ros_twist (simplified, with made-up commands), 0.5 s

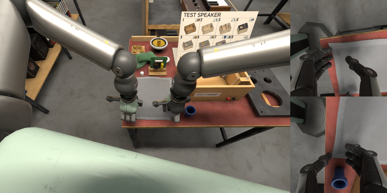R 396 -47 846, 0 0 -100, 91 42 0, 35, tips 0 -27 145, 23 26 147, 0 26 147, -23 26 147. L 358 138 841, 0 1 -100, 100 2 0, 35, tips 0 27 145, 23 -26 146, 0 -26 146, -23 -26 146. Base. Camera 122 16 1404, 52 12 -85, 23 -97 0

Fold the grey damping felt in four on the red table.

right_twist: {linear: {x: 0.013, y: 0.007, z: -0.028}, angular: {x: 0.00, y: 0.00, z: 0.00}}
right_gripper: {position: 0.036}
right_thumb: {thumb_x: 0.000, thumb_y: 0.000, thumb_z: 0.000}
right_index: {index_x: 0.000, index_y: 0.000, index_z: 0.000}
right_middle: {middle_x: 0.000, middle_y: 0.000, middle_z: 0.000}
right_ring: {ring_x: 0.000, ring_y: 0.000, ring_z: 0.000}
left_twist: {linear: {x: 0.017, y: 0.004, z: -0.028}, angular: {x: 0.00, y: -0.01, z: 0.27}}
left_gripper: {position: 0.036}
left_thumb: {thumb_x: 0.000, thumb_y: 0.000, thumb_z: 0.000}
left_index: {index_x: 0.000, index_y: 0.000, index_z: 0.000}
left_middle: {middle_x: 0.000, middle_y: 0.000, middle_z: 0.000}
left_ring: {ring_x: 0.000, ring_y: 0.000, ring_z: 0.000}
cmd_vel: {linear: {x: 0.000, y: 0.000}, angular: {z: 0.000}}
